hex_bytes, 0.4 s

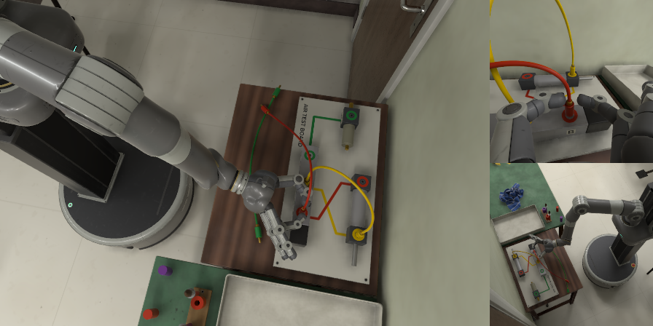R 130 914 201, 91 24 -35, -36 0 -93, 18, tips 0 -22 158, 30 123 158, 0 20 160, -30 123 159. Camera 1008, -3 94 34, 100 3 0

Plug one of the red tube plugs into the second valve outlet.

8007F1800800800800F2880083C80080080D8018007BC80280080D7F9
